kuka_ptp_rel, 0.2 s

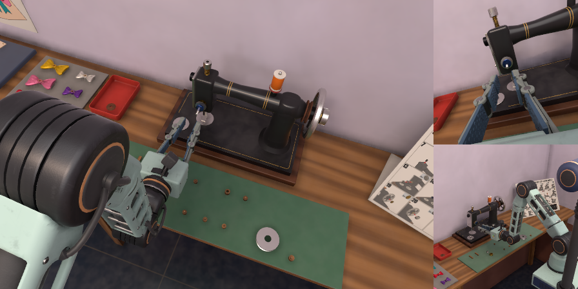R joints 6 51 4 127 -3 -78 -2, 656 -12 134, 99 0 -15, 0 -100 -1, 28. Torso joints 378. Base. Camera 244 -183 750, 53 12 -84, 31 -95 6

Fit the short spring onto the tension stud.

PTP_REL {A1 0.07, A2 -5.46, A3 0.22, A4 2.28, A5 -0.37, A6 11.02, A7 0.88}
GRIP(31.0)
